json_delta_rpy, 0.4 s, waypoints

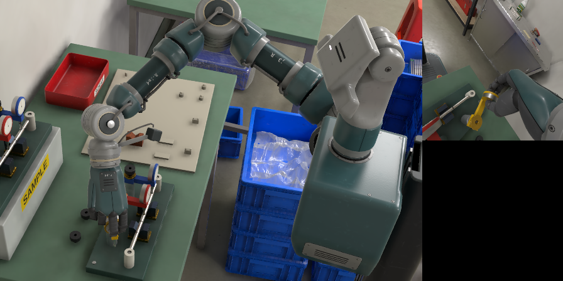R 467 81 151, 4 -5 -100, -50 86 -6, 11, tips 15 33 124, 24 59 125, 6 59 125, -10 43 56, -22 42 51. Base. Camera 115 884 1183, 16 -73 -67, -95 -29 10

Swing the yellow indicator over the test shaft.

{"arm": {"position": {"x": -23.0, "y": -24.2, "z": -0.3}, "rotation": {"roll": 0.2, "pitch": 0.1, "yaw": 35.3}, "grip": 0.00, "thumb": {"thumb_x": 1.0, "thumb_y": 12.3, "thumb_z": -4.0}, "index": {"index_x": -0.7, "index_y": -5.5, "index_z": -2.6}, "middle": {"middle_x": -0.3, "middle_y": -5.9, "middle_z": -2.3}, "ring": {"ring_x": -0.1, "ring_y": 0.2, "ring_z": -0.2}, "little": {"little_x": 0.7, "little_y": -0.8, "little_z": -0.4}}, "base": {"forward": 0.2, "left": 0.0, "turn_left": 0.0}}
